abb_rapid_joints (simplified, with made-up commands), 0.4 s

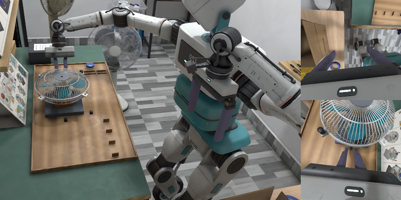R joints 90 59 -105 49 -47 81 84, 538 -434 56, 10 53 -84, 98 -18 0, 25. L joints 137 66 -93 123 130 -112 64, 281 279 307, 0 0 -100, 0 -100 0, 128. Torso joints 333. Base. Camera 788 803 865, -42 -70 -58, -89 45 10
T_ROB_R: MoveAbsJ [89.5,58.8,-104.7,49.0,-47.1,80.5,83.6], v10, fine, tool0;
T_ROB_R: g_MoveTo 24.5;
T_ROB_L: MoveAbsJ [136.9,66.4,-92.5,122.8,129.7,-112.2,64.1], v10, fine, tool0;
T_ROB_L: g_MoveTo 128.0;
Set_torso [332.9];
Set_base [0.0,0.0,0.0];

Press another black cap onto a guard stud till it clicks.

T_ROB_R: MoveAbsJ [86.7,57.9,-104.5,50.6,-46.6,76.7,84.0], v80, fine, tool0;
Set_base [-0.1,0.0,0.0];
